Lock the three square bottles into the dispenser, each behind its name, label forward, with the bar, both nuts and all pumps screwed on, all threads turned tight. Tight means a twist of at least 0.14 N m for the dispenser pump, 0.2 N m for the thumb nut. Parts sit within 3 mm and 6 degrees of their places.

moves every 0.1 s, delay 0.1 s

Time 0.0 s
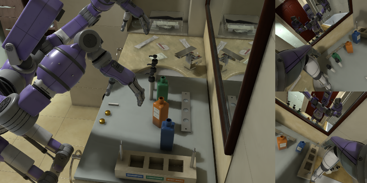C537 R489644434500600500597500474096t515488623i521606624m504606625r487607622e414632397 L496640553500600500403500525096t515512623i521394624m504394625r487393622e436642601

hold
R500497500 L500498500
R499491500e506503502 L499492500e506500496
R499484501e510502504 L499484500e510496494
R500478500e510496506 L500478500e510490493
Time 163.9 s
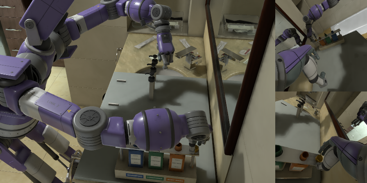C537 R550686416500600499548501588030t515524624i524570625m506569625r490540566e468638389 L526662510499600501479499598032t516485609i516421609m506456574r490460566e468623580

Rt500504500i500496500m500495500
R500500500i500497500m500495500
R500500500500502500500t500504500i500496500m500495500
R500500500500506500500t500499500i500496500m500500499
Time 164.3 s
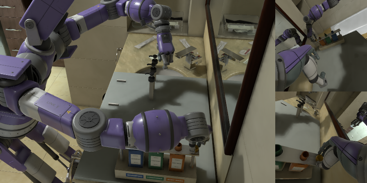C537 R550686416501600500548499588022t515527624i524565625m506564626r490540566e468638388 L526662510499600501479499598032t516485609i516421609m506456574r490460566e468623580

R500500500500513501500m500500499
R500501500500523501500t501503499i500501500m500497499e485493479
R500500499500532500500t501509498i499499499m500494498r500500498
R499500499500536499500t501514497i499496499m500492498r500500497
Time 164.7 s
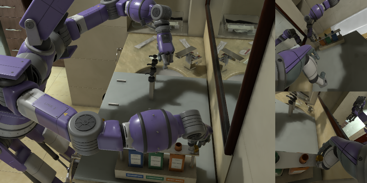C537 R550687416500600499569501573021t515527624i524564625m506563625r490540566e463636380 L526662510499600501479499598032t516485609i516421609m506456574r490460566e468623580

R499499500500536499500t501513497i499493498m499492497
R500499501501537500500r500500497
R500499501501537500500m499491497r500500497
R500499501500536499500m500492497e503486504
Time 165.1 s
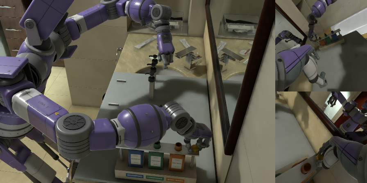C537 R550687416500600500596500528018t514530624i524563625m506562625r490541562e459630377 L526662510499600501479499598032t516485609i516421609m506456574r490460566e468623580

R500499501500537499500r500500497
R500499501500537500500
R500499500501537500500e515493519
R500499501500536500500t502512497r500501497
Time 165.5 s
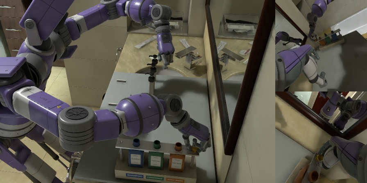C537 R550687416500600500597500475018t514530624i524563625m506562625r490541559e463627382 L526662510499600501479499598032t516485609i516421609m506456574r490460566e468623580

R501499501500537500500
R501499501500537500500
R500499500500537500500r500501499
R500499500500536501500e517501534
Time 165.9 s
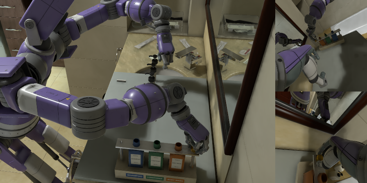C537 R550687416501600500571500429018t514529624i524563625m506562625r490542556e470627392 L526662510499600501479499598032t516485609i516421609m506456574r490460566e468623580

R500499501500535501500
R500499501499522500500
hold
hold
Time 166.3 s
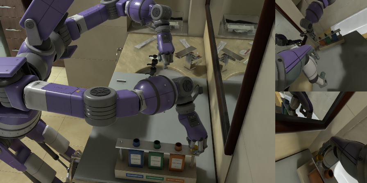C537 R550687416501600500538499408018t514529624i524563625m506562625r490542556e474628402 L526662510499600501479499598032t516485609i516421609m506456574r490460566e468623580

R500498500t502510498i499496499m500495498r500501500
R500497500500499501500t501503499i500499499m500498499r500501500
R500496500500493500500t500499500i500501500m500501500r500499500
R500497500500484500500t500499500i500501500m500501500r500499500
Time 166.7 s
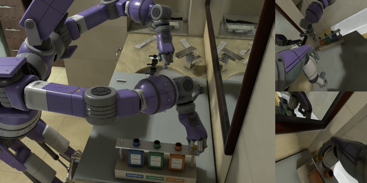C537 R550686416500600500540500408020t514528624i524564625m506562626r490543556e474628401 L526662510499600501479499598032t516485609i516421609m506456574r490460566e468623580

R500498500500470500500t500499500i500502500m500502500
R500501500500458501500t500498500i500503500m500502500e481494463
R500501500500453500500t500494500i500506500m500507499r500500502
R499500500501452500500m500507500r500499505
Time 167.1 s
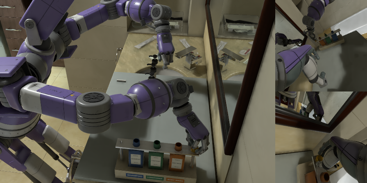C537 R550686416500600499578499437024t514526624i524566625m506565626r490542556e467626387 L526662510499600501479499598032t516485609i516421609m506456574r490460566e468623580

R499501500501452501500t501497500r500499505e479503470
R500501500500453500500m500502500r500499506
R500500500500455500500i500501501r500499505
R500500499501457500500
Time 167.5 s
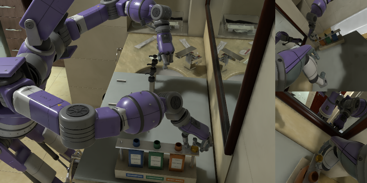C537 R550686416500600499600500502034t515522624i524570625m506571626r490541563e460628377 L526662510499600501479499598032t516485609i516421609m506456574r490460566e468623580

R500500499501459500500r500500502
R500501499501459500500r500500501
R500501500501460500500r500500501
R501501500500458500500
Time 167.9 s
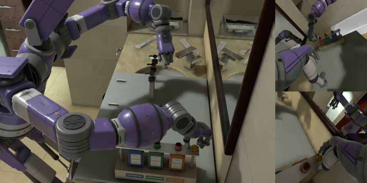C537 R549686416500600500581500558034t515522624i524571626m506571625r490540565e461635379 L526662510500600501479499598032t516485609i516421609m506456574r490460566e468623580

R501501500500461500500
R500500501500476500500
hold
hold
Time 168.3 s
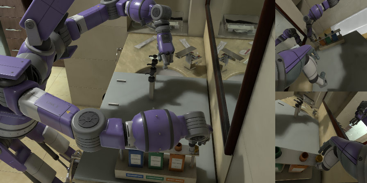C537 R550686416500600500548499588034t515522624i524571626m506571625r490540566e468638388 L526662510499600501479499598032t516485609i516421609m506456574r490460566e468623580

hold
R500502500t500504500i500495500m500497500
R500504500t500505500i500493500m500495500
Rt500505500i500493500m500495500
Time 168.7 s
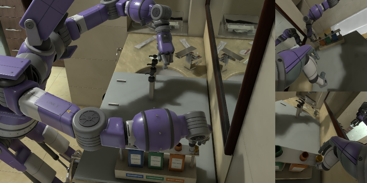C537 R550686416500600500549500587030t515524624i524569626m506570625r490540566e468638388 L526662510499600501479499598032t516485609i516421609m506456574r490460566e468623580

R500501499500499500500t500504500i500493499m500495500
R500500500t500504500i500493499m500495500
R500500500500501500500t500504500i500498500m500495500
R500500500500506500500t500501500i499498500m500499500e495496492
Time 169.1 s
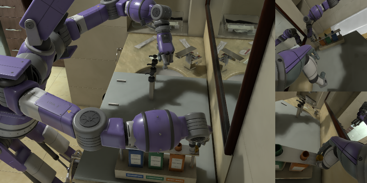C537 R550687416500600500548500588020t515528625i524562626m506564626r490540566e468638388 L526662510499600501479499598032t516485609i516421609m506456574r490460566e468623580

R500500499500513500500t500506499i499497499m500498499r500500499
R500500499500523500500t501511497i499494498m500496498r500500497
R500500500500531500500t502513496i499492497m500494497
R500500500500535500500t502513496m499494497r500500497
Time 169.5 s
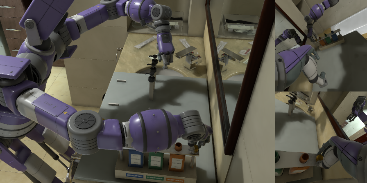C537 R550687416500600500568500573018t515529624i524562626m507564625r490540564e463636380 L526662510499600501479499598032t516485609i516421609m506456574r490460566e468623580

R500499500500537499500r500500497e489481486
R500499500500536499500
R500499500501537500500r500500497
R500499500501537500500m500494498r500500497
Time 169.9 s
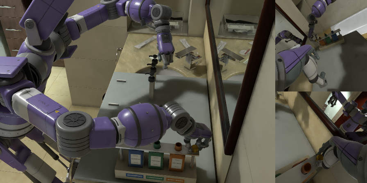C537 R550687416500600499596500528018t515530624i524562625m506563625r490540561e460628377 L526662510499600501479499598032t516485609i516421609m506456574r490460566e468623580

R500499500500537500500
R500499500500537500500r500501498e510490514
R500499500500536500500
R500499500500536500500
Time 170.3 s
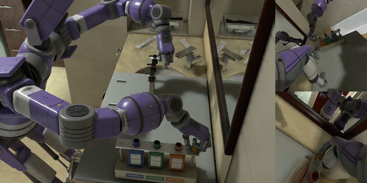C537 R550687416500600500597500476018t515530624i525562625m506563625r490541558e464625382 L526662510499600501479499598032t516485609i516421609m506456574r490460566e468623580

R500499499500537500500r500501499
R500499499500536500500e517498528
R500499500500537500500
R500499500499537500500i498493498r500501499
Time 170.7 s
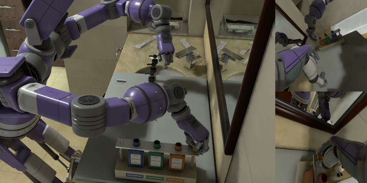C537 R550687416500600500571500429018t515529624i525562625m506563625r490542557e470625394 L526662510499600501479499598032t516485609i516421609m506456574r490460566e468623580

R500499500500534500500
R499499500500522500500
hold
hold
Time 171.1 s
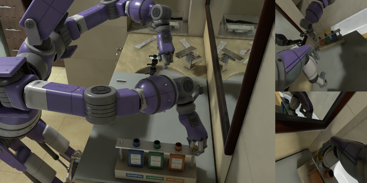C537 R550687416500600500538500407018t515529624i524562625m506563625r490543556e474627403 L526662510499600501479499598032t516485609i516421609m506456574r490460566e468623580

R500498500t501510498i499495499m500496499
R500496500500498500500t500503499i500498499m500499499
R500496500500492500500t500499500i500501500m500501500
R500497500500483500500t500499500i500501500m500501500e492491483
